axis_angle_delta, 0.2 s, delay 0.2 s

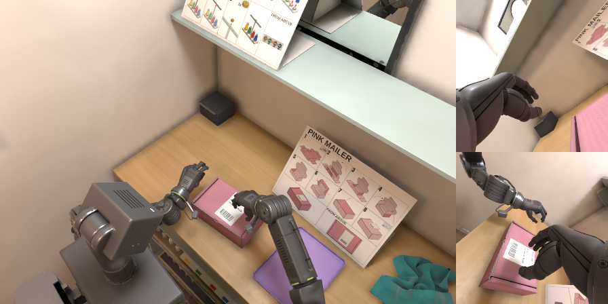R 450 32 1029, 1 14 -99, 6 99 14, 42, tips 12 12 104, 18 66 105, 3 67 106, -11 67 102, -23 69 92. L 470 259 996, 80 33 -50, -49 -12 -87, 15, tips 13 -26 105, 20 -53 105, 5 -53 105, -9 -34 55, -18 -33 50. Base. Camera 21 -404 2052, 42 49 -77, 76 -65 0

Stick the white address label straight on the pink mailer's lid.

right position: 0.8 -4.7 1.2; gripper: 7.0; thumb: 0.0 -1.4 0.0; index: 0.0 1.4 0.0; middle: 0.0 1.4 0.0; ring: 0.0 1.4 0.0; little: 0.0 1.3 -0.2
left position: 1.6 5.1 2.2; gripper: 5.0; thumb: 0.0 1.7 0.0; index: 0.0 -1.7 0.0; middle: 0.0 -1.8 0.1; ring: 0.0 0.0 0.0; little: 0.0 0.0 0.0
base: 0.0 0.0 0.0
